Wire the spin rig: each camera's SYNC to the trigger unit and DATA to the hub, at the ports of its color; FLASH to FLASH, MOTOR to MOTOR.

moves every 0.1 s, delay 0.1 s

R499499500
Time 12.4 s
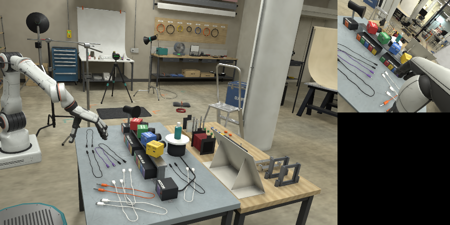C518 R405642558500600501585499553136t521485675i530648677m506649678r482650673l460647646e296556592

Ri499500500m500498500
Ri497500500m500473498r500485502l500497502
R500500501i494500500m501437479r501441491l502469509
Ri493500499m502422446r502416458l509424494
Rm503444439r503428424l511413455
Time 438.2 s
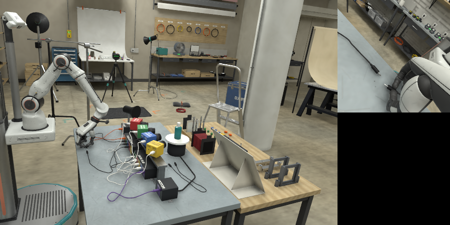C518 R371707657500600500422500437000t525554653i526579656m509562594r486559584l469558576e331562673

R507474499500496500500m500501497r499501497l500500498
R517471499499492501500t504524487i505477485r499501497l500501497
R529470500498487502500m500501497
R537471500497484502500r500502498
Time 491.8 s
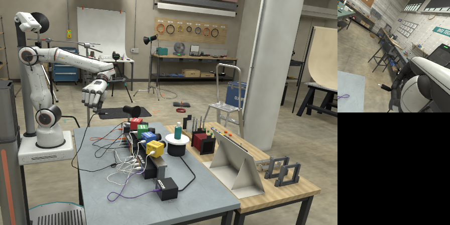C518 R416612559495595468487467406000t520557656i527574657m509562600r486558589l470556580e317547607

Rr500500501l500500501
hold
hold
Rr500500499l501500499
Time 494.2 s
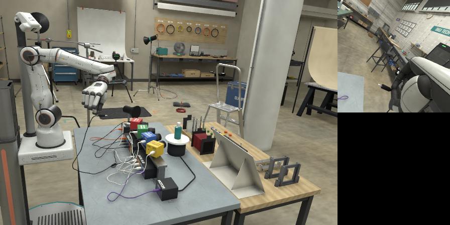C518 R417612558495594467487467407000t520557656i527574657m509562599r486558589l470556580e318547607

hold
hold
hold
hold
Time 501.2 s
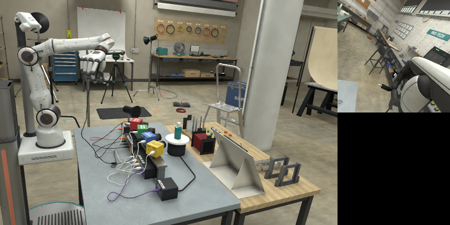C518 R412573572496594467487467407000t520557656i527574657m509561600r486558589l469556581e316548604

hold
Rr500500499l501500499
Rm499500500
hold
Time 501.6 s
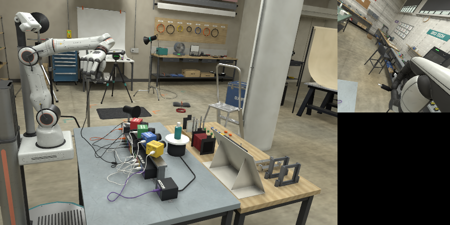C518 R412573572496594467487467407000t520557656i527574657m509561600r486558589l470556581e316548604

R499499500m500501499l500501499
R497496504500498500500
R494492509500495500500
R492489512501493500500
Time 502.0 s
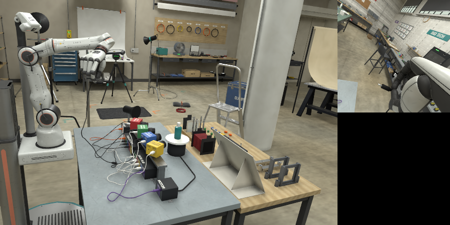C518 R411572573496594467489467406000t520557656i527574657m509562599r486558588l469557579e314548603

R491488514501492500500
R492488514501493500500
R492489514502493500500
R492489513502493500500
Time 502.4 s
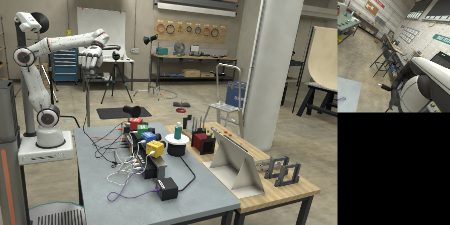C518 R408567579501595468499468405000t520557656i527574657m509562599r486558588l469557579e310549599

R491489512501493500500
R492489512501493501500l501500501
R494491510502494501500m500500501
R497495506
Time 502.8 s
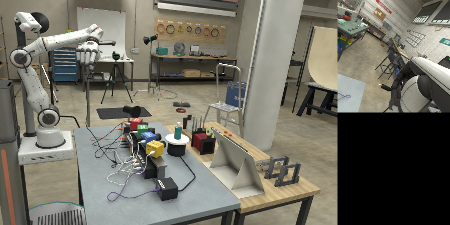C518 R405562585504595469510469405000t520557656i527574657m509562599r486558588l470557580e307551595

hold
hold
hold
Rm499500500
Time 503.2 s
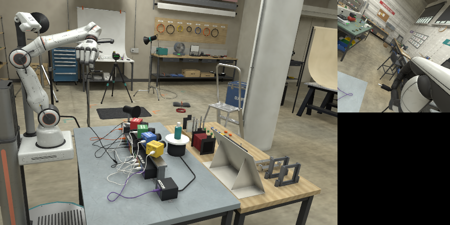C518 R404561586504595470511470405000t520557656i527574657m510562599r486558589l470557580e307551595

Rl500500499
R501497500
R501493500
R500492500
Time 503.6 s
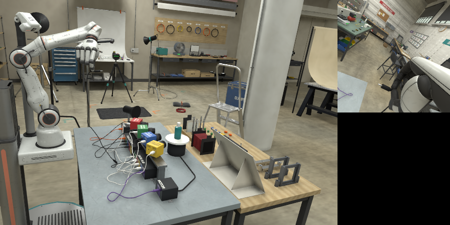C518 R404560586504595470511470405000t520557656i527574657m509562599r486558588l470557579e308550596

R500492500
R500492500
R500493500
hold
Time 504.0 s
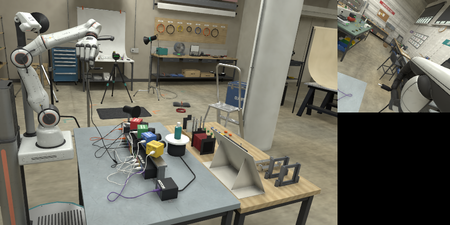C518 R404556586504595470511470405000t520557656i527574657m509562599r486558588l470557579e309550596

R501499499
hold
hold
hold
hold
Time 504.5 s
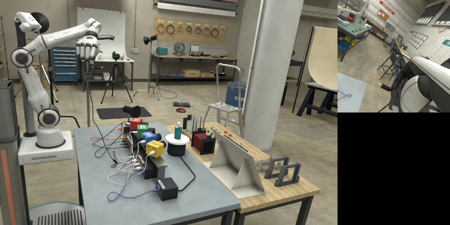C518 R404556586504595470511470405000t520557656i527574657m509562599r486558588l470557579e309550596

R509498505499498500500
R519496509499496500500
R526495513500496500500
R529495514500495499500
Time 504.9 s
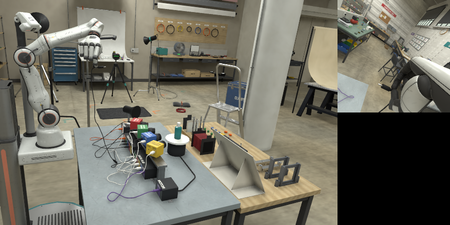C518 R411555589505595470515469406000t520557656i527574657m509562599r486558588l470557579e315548599

R531495515499494499500l501500500
R531494516499494499500l501500501
R531494516499495499500
R531494515499495498500m500500501r500500501
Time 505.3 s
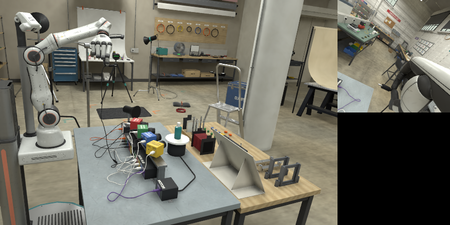C518 R425552595507595469522468408000t520557656i527574657m509562599r486558588l470557580e325546603

R531494515500494498500
R529493514500494499500
R524488512500494499500
R518482509500493498500
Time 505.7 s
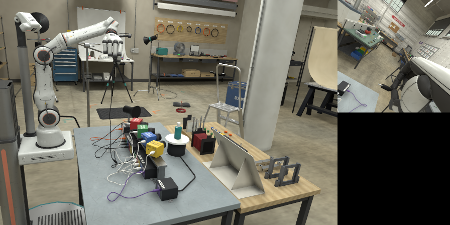C518 R438549601510594469530467410000t520557656i527574657m509562600r486558589l470557580e335546608

R508479505500494498500
R501478501500495499500
R499479500500495499500
R498482499500496499500
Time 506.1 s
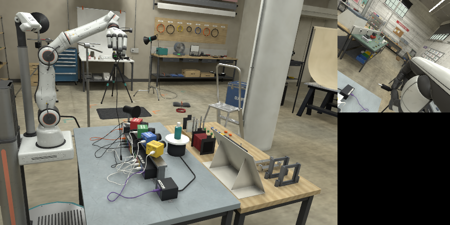C518 R440540602513594469537467413000t520557656i527574657m509562600r486558589l470557580e337546610

R493490499
R489496499r500500499
R486499498m500500499l500500499
R486500498
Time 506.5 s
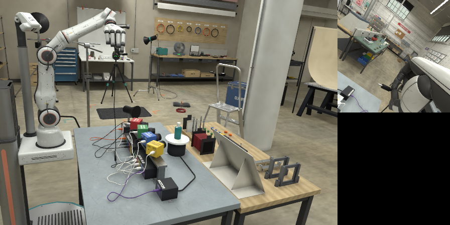C518 R436537602514594469538466414000t520557656i527574657m509562600r486558589l470557580e334546608

R486500498
R487500498
R487500498
R487500498
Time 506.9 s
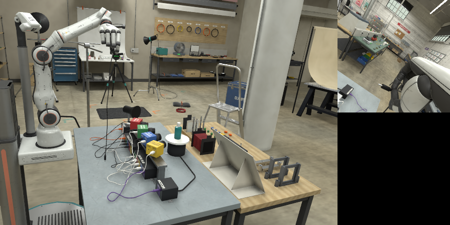C518 R431538602515594469538466414000t520557656i527574657m509562599r486558588l470557580e330546606

R487499498
R487499498
R487500498
R487500498
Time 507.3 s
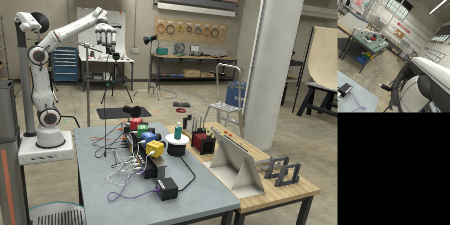C518 R425538601515594469538466414000t520557656i527574657m509562599r486558588l470557580e326546603

R487500498
R487500498
R487500498
R488501498
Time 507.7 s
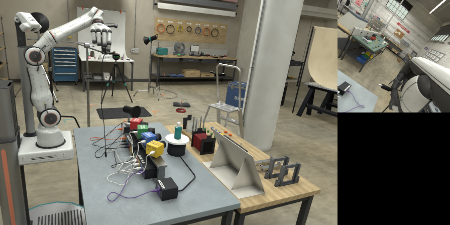C518 R419538601515594469538466414000t520557656i527574657m509562599r486558588l470557580e322547600

R493510497500502501500
R498520497500504501500
R501524497500505500500
R501524497500504500500
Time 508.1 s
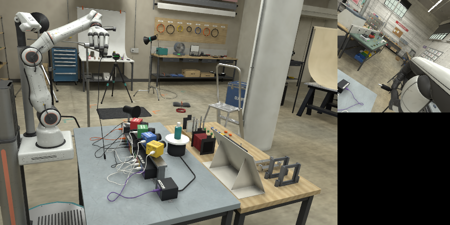C518 R417545600513594469534466412000t520557656i527574657m509562599r486558588l470557580e319548598

R501524496500504501500
R501525495500505501500m500500501l501500501
R503527488500507500500r500500501
R504529480500508500500
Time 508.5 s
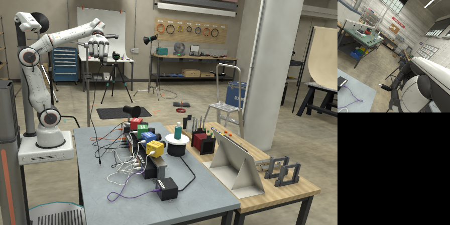C518 R418556597510594468527466410000t520557656i527574657m509562600r486558589l470556580e316548597

R504531475500508500500m500500501
R503531475500508500500
R503530476500508500500
R504530476500509500500
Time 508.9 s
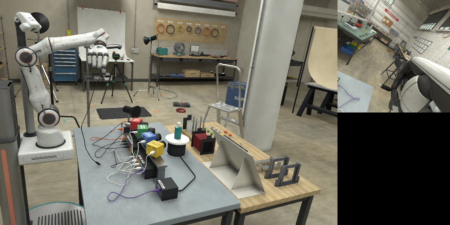C518 R418570587506594467516467407000t520557656i527574657m509562600r486558589l470556581e313549599

R504531475500509500500
R504531475499508500500
R504531475499508500500
R504531475499509499500
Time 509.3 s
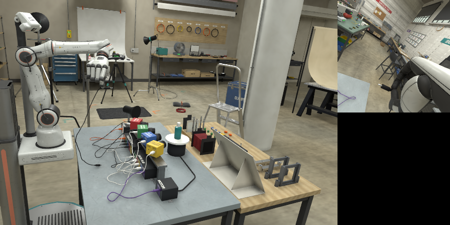C518 R419584576501594467503467406000t520557656i527574657m509562600r486558589l470556581e314548603

R504530475499509499500
R504531475499508500500
R504531475500508500500
R504528477500508500500
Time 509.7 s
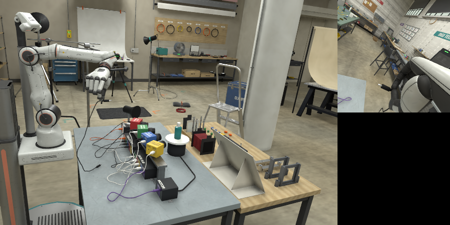C518 R420598565497594467491467406000t520557656i527574657m509562600r486558589l470556581e318547606

R502517486499505500500
R501505496
hold
hold
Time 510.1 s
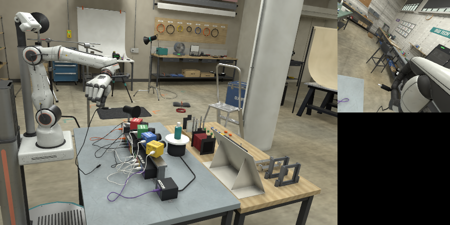C518 R421603561495594467486466407000t520557656i527574657m509562600r486558589l470556581e321547607

hold
Rm500500499r500500499
Rl500500499
hold
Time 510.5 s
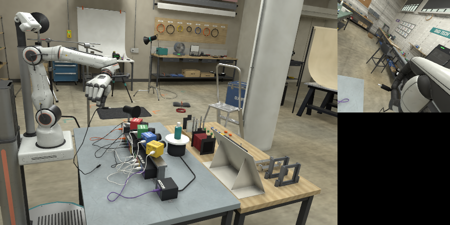C518 R421603561495594467487466407000t520557656i527574657m509562600r486558589l470556580e321547607

hold
hold
hold
hold
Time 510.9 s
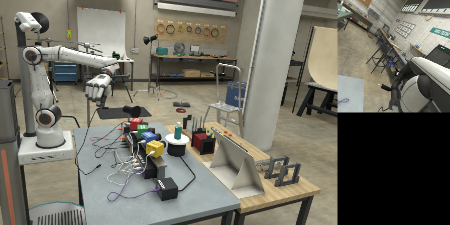C518 R421602561495594467487466407000t520557656i527574657m509562599r486558588l470556580e321547607

hold
hold
hold
hold
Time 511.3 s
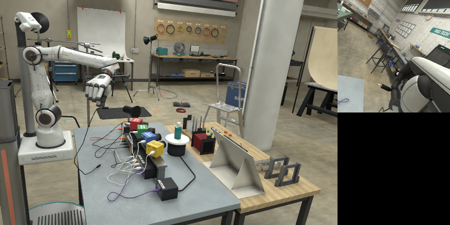C518 R421602561495594467487466407000t520557656i527574657m509562599r486558588l470556580e321547607

hold
hold
hold
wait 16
R505510494501501500500
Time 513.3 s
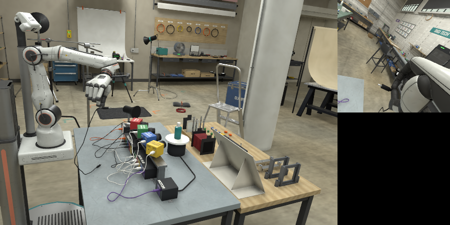C518 R421602561495594467487466407000t520557656i527574657m509562599r486558588l470556580e321547607

R510521488502502499500
R516533481503503499500
R519539478504504499500
R521544475505505499500
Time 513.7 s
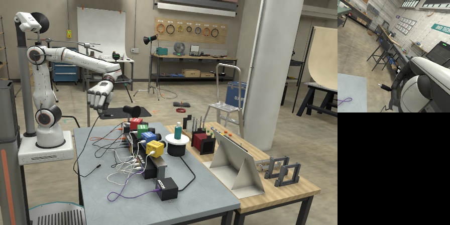C518 R427616554494596471482471406000t520557656i527574657m509562599r486558588l470556580e330546608

R521544475504505499500
R521544475504504498500m500500501l500500501
R521544475504504498500r499500501
R520543475504504498500
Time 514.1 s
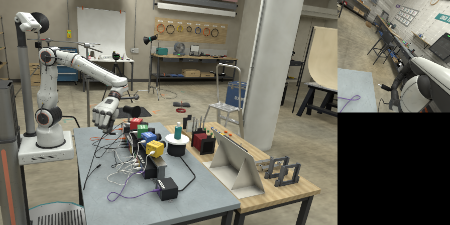C518 R436635543494597478475478406000t520557656i527574657m509561600r486558589l469556580e347547605

R520543475504504498500
R521544475504504497500
R520543476504504497500
R520543476504504498500
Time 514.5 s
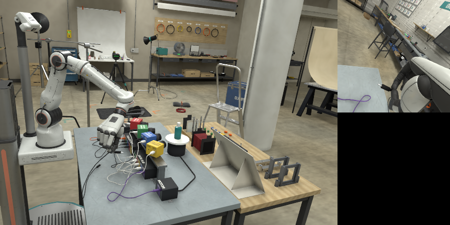C518 R445655532494599486468485407000t520557656i527574657m509561600r485558589l469556581e364552599

R520543475504504498500
R520544475504505497500
R520543476503505497500
R521544475503504497500
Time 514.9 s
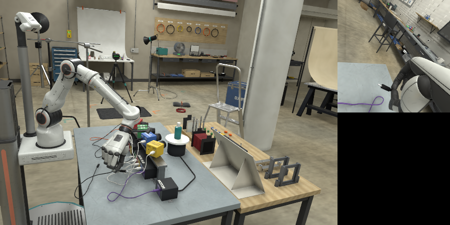C518 R453674521496600492461491409000t520557656i527574657m509561600r485558589l469556581e381562590

R520544475504504497500
R519543476504504497500
R520542476503504497500
R520538479502503497500
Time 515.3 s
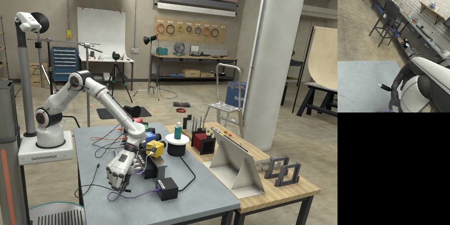C518 R462693510498600499455498411000t520557656i527574657m509561600r485558589l469556581e394576580

R519534483501502497500
R518526488500501498500
R517519491
R515512493
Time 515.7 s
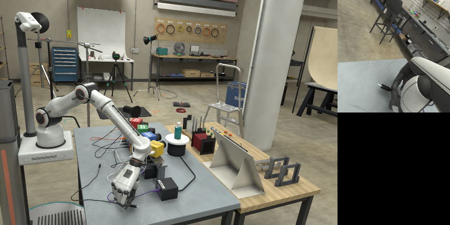C518 R470706504499600500453500412000t520557656i527574657m509561600r485558589l469556581e402589574

R512507494
R507502497
R502501499500500499500
hold
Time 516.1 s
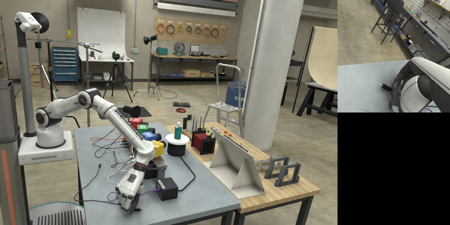C518 R474708502500600500453500412000t520557656i527574657m509561600r485558589l469556581e404593573

hold
hold
Rt504505497i500497498m499500501r500500501l501500501
Rt504497498i499505499m499500503r500500502l501500502
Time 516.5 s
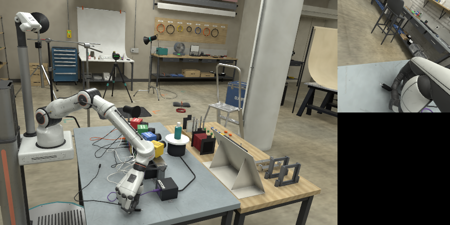C518 R474708502500600500453500412000t520557655i527574657m509561600r486558589l469556581e404593573

Rt504490500i498513500r500500503l500500502
Rt503487500i498514500m500500503r500500503l500500502
Rt501489501i499511501m500500503l500499502
Ri499507501r500499502
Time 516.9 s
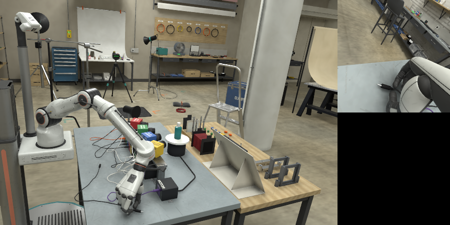C518 R474708502500600500453500412007t524545655i525587656m509561604r486558593l469556584e404593573

Rt500499500i499505501l501499501
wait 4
Ri499501501
Ri500500501
hold
Ri500500501
